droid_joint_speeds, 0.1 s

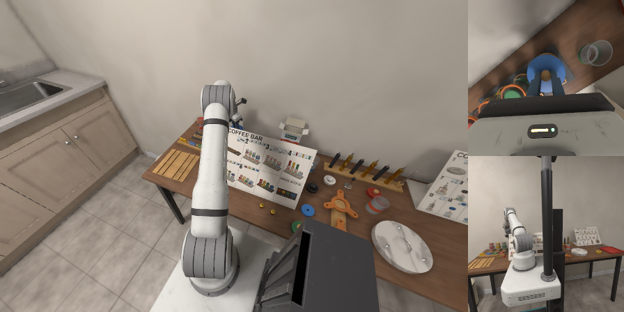R joints 68 54 66 -15 51 59, 285 -688 130, -12 -23 -97, -87 49 -1, 20. Torso joints 476. Base. Head -66 47. Camera -44 77 757, 28 -62 -73, -91 -41 0

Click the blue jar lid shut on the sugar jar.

[0.00, 0.00, 0.00, 0.00, 0.00, 0.00, 1.00, 0.000, 0.000, 0.000, 0.00, 0.00, 0.00]
